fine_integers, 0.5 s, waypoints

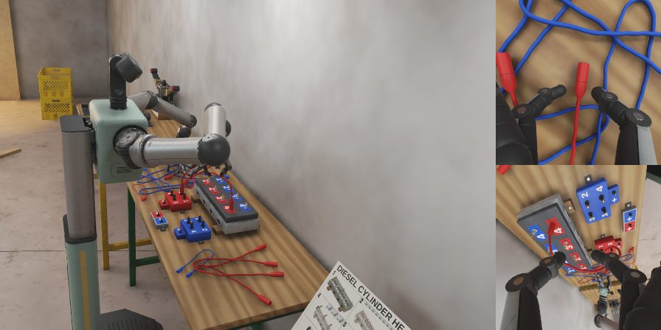R 410 -164 330, 9 32 -94, -96 28 0, 33, tips 0 -26 145, 23 102 129, 0 25 146, -23 102 129. L 419 517 49, -35 -23 -91, -58 81 2, 34, tips 0 27 145, 23 -103 129, 0 -24 146, -23 -101 131. Base. Camera -189 -1624 1026, 42 82 -38, 90 -42 9
40956,-16425,32998,-17083,22883,2988,3322,0,-2612,14463,2303,10196,12903,0,2481,14624,-2303,10204,12936,41865,51711,4894,8390,-25860,1519,3359,0,2697,14485,2303,-10270,12913,0,-2432,14614,-2303,-10055,13106,0,0,0

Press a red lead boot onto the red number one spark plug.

44831,-35659,30326,-20242,23340,772,3327,0,-2676,14415,2303,10160,12964,0,2489,14618,-2303,10229,12914,41851,51724,4901,8386,-25864,1517,3354,0,2743,14494,2303,-10349,12909,0,-2489,14590,-2303,-10268,12896,5,-3,0
